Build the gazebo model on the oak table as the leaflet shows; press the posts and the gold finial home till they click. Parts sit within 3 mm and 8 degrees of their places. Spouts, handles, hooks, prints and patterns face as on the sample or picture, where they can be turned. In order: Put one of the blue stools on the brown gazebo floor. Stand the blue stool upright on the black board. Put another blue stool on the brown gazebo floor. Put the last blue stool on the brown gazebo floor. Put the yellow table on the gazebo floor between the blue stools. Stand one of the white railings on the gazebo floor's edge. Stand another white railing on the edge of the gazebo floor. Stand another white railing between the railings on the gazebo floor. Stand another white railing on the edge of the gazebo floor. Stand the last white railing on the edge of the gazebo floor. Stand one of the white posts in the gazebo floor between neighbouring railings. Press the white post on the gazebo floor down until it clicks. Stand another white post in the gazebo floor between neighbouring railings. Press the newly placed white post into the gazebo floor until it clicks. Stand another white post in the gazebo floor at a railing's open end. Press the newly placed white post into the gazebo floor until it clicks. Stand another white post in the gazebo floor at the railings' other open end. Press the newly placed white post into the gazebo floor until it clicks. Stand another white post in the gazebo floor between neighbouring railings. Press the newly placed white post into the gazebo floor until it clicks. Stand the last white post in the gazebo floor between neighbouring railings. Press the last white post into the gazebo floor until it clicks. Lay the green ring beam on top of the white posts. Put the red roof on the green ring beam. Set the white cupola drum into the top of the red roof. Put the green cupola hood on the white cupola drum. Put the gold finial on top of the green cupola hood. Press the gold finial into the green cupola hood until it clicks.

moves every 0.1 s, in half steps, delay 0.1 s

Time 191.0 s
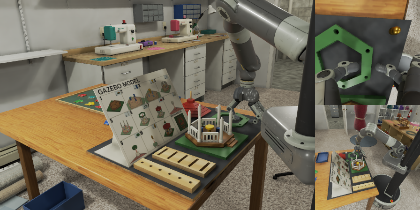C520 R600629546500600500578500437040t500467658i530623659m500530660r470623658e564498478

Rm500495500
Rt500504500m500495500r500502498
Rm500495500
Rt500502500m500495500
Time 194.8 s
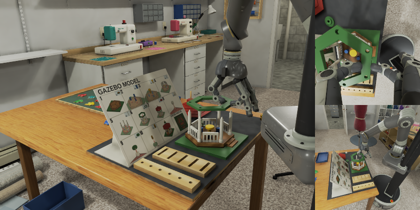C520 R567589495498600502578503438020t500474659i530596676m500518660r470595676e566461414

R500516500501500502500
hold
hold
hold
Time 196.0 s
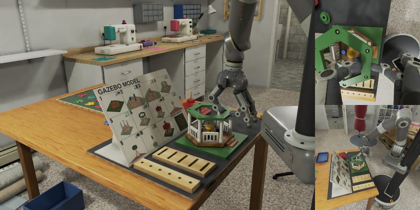C520 R567598494494600505578508438020t500475659i530595676m500518660r470595676e565462418

hold
Rt500506497m500493497
Rt500501500m500499500
Rt500498500m500501500
Rt500497500m500503500
Rt500495500m500505500
Rt500492499i500508496m500510500r500508496
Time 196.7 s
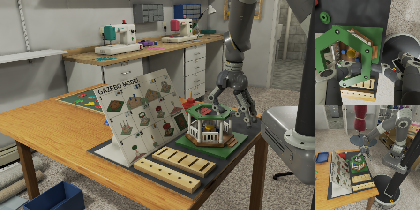C520 R567598494494600505578508438022t500473659i530595676m500519660r470595676e565463418

R500500500t500496499i500517491r500517491
Ri500517490r500520488
Rt500501500i500516489r500516489
Rt500501500i500514489r500514490
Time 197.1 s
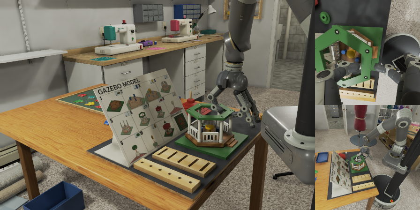C520 R567598494494600505578508438037t500468658i530609669m500528660r470610669e565463418

R500492500i500511491r500510492
R500480500
R501466502t500494500i500504497m500506500
R498454507499498498500
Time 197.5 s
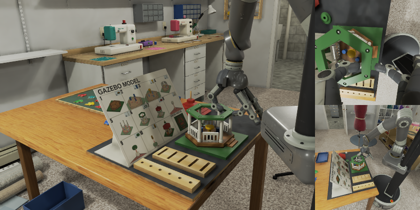C520 R567597494494600505578508438037t500469658i530622659m500529660r470622659e566462417

R494462522499492498500t500495500r500501499
R488484545501486498500
R482504571501480498500
R478512591501472496500
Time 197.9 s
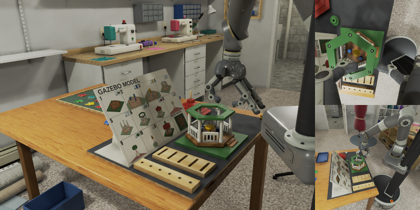C520 R565589500495600505582507443047t500464658i530625657m500534661r470624657e567461417

R476514602503468497500
R476514606503468497500
R475514604503468497500
R473514605506468498500
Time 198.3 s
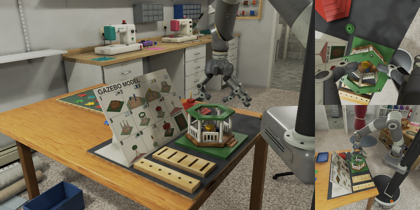C520 R560591521497600505593505463048t500463658i530625657m500535661r470624657e560470434

R475514604506468498500
R476514606506468498500e489552574
R474514607506468500500e494554574
R473514605506468500500
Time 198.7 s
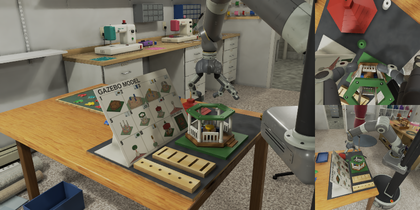C520 R554595545498600507599503487048t500463658i530625657m500535661r470624657e556481452

R475512604508468500500
R474514607508468500500
R474514607506468500500
R475514604506468500500
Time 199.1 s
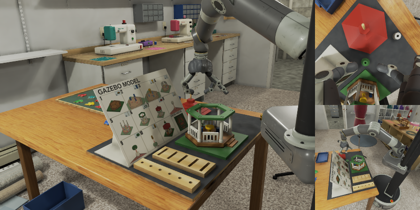C520 R549598568498600509599501512048t500463658i530625657m500535661r470625657e558494469

R478514593506472500500
R481516574506478500500
R487520549505486503500
R494524524505494503500
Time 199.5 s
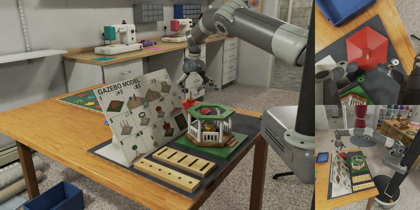C520 R544602588496599511594500533048t500463658i530625657m500535661r470625657e565511486

R496520507
R496508501
hold
R500500500500500500500
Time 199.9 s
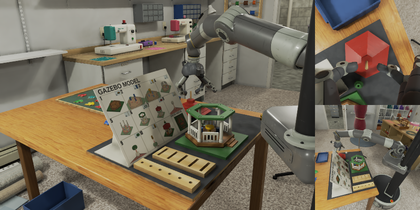C520 R543606591495599513593500536048t500463658i530625657m500535661r470625657e566515488

hold
hold
R502508499
R499516498
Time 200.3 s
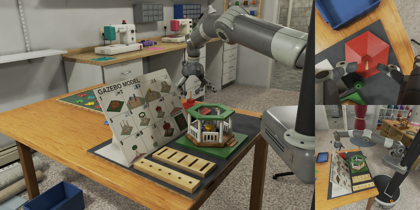C520 R543606591495599513593500536048t500463658i530625657m500535661r470625657e566516488

R499524498
R500528500
R500530500
R500528500
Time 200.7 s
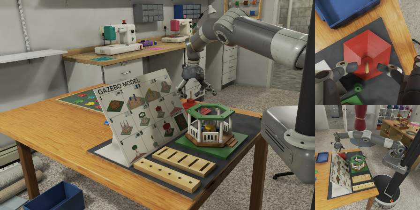C520 R543611591495599513593500536048t500463658i530625657m500535661r470625657e566518489

R500526500
R502520499
R500510500
hold
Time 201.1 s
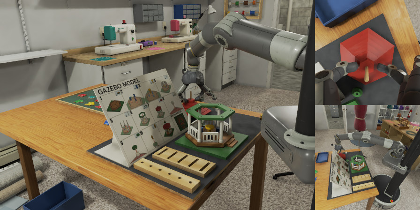C520 R543616591495599513593500535048t500463658i530625657m500535661r470625657e566521489

hold
Rt500504500m500496500
Rm500495500
Rt500504500
Rt500506500m500494500
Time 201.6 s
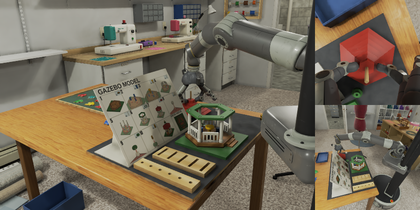C520 R543617591495599513593500535043t500466658i530625657m500532661r470625657e565521489

Rt500506500m500494500
Rm500494500
Rt500499500m500494500
Rt500501499i500499501m500496498
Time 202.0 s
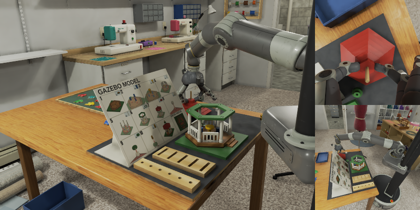C520 R543617591495599513593500536034t500470658i530625657m500527661r470625657e565521489

Rt500506497i500495505m500489495r500494505
Rt500512494i500493506m500483491r500493506
Rt500512494i500492506m500482491r500492506
Rt500513495i500491507m500481491r500492506
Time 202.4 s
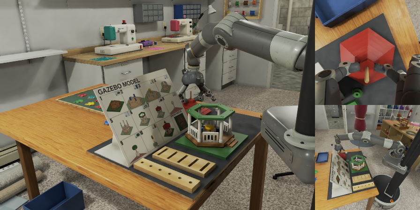C520 R543617591495599513593500536031t500470657i530618663m500524659r470619661e565521489

Ri500494505m500482492r500492506
Ri500497502r500492505
Ri500499501r500492505
R500498500i500498501r500492505
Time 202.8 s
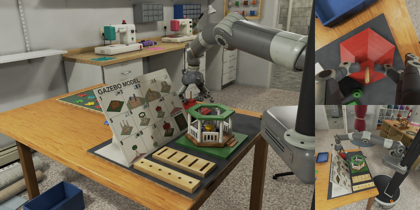C520 R543617591495599513593500536030t500471657i530609669m500524659r470609668e565521489

R500488500i500497502r500492505
R500470500r500492505
R500440500i500497502m500481491r500492504
R501416498
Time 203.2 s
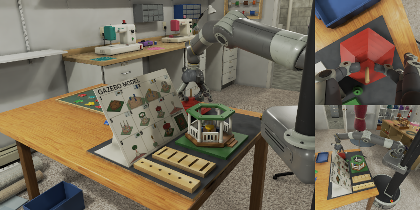C520 R543612591495599513593500536030t500471657i530607671m500525660r470600674e566519489

R502400493i500499500
R505396482r500498501e496444472
R509406458i500499500
R512422432i500496502
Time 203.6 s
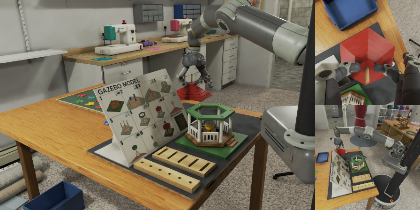C520 R544591588495599513594500535030t500471657i530604672m500525660r470596676e566508485

R517444412
R520466401499498498500i500495502
R521480395
R520486393i500496502
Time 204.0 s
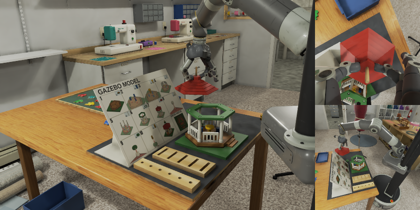C520 R547580569495599514593500536030t500471657i530599674m500525660r470595676e563487467

R522486392i500496502
R520486393
R516484392e521444417
R512482393e525448416
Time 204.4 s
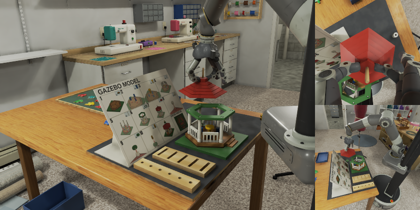C520 R552577545495599514593500536030t500471657i530595676m500525660r470595676e566470448

R507482392
R504480393
R502480396
R499484401
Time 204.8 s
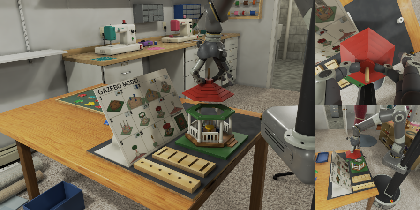C520 R553573522495599514593500536030t500471657i530595676m500525660r470595676e575458430

R497506422
R498530447
R497538474
R499530490499498498500
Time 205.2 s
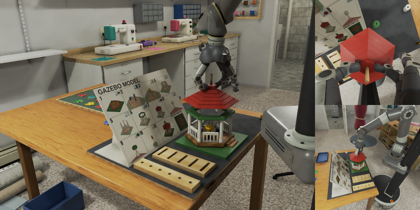C520 R553575507495599514593500536030t500471657i530595676m500525660r470595676e584453420

R501516498
hold
hold
hold
R500506500498502501500
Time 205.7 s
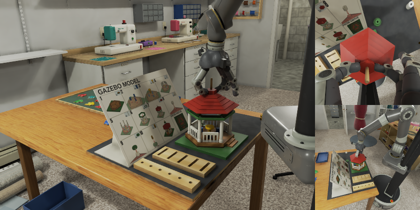C520 R553579506496599514593499537030t500471657i530595676m500525660r470595676e582454420

R500514500
R498518501498500501500
R500518500
R500514500
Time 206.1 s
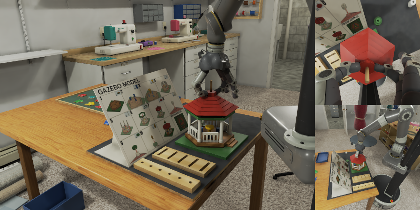C520 R552582506496599512593500536030t500471657i530595676m500525660r470595676e580455422

R499512498
hold
hold
hold
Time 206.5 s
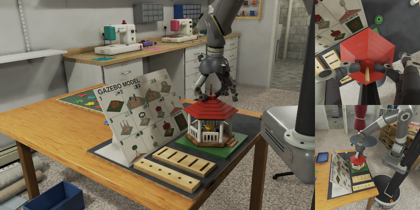C520 R552585506496599512593500537030t500471657i530595676m500525660r470595676e578455423

R500500500t500509496m500485494
Rt500503499m500495498
Rt500499500m500501500
Rt500498500m500502500
Rt500497500m500503500
Rt500496500m500503500
Rt500494501i500514492m500506500r500514492
Rt500497500i500519489m500504500r500519489
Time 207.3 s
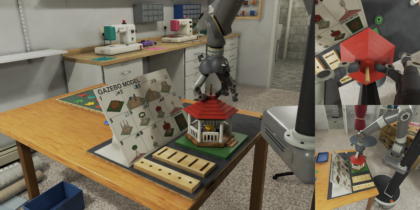C520 R552585506496599512593500537038t500467658i530595676m500529660r470595676e578455423

Ri500520488r500520488
Ri500517488r500517488
R500498500i500511491r500511491
R500486500i500507494r500507494
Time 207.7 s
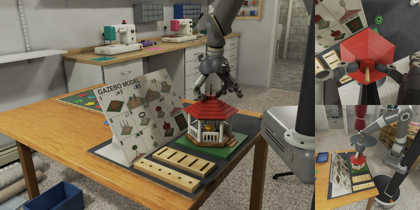C520 R552585506496599512593500537044t500465657i530619662m500532660r470619662e578455423

R500470500i500504497r500504497
R500444500
R500424500i500501499r500501499
R500416500e549482480
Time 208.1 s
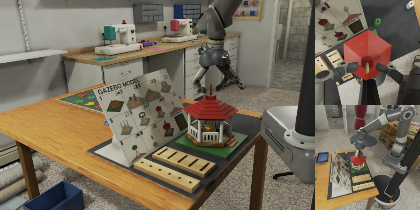C520 R552575506495599512593500537044t500465658i530625657m500532660r470625657e583453420

R503426503t500502500
R504454513498504499500t500505499i500501499m500495498r500501499
R507486527498510499500t500503500i500503497m500498500r500503497
R513518546498518499500t500505499i500502498m500493498r500502498
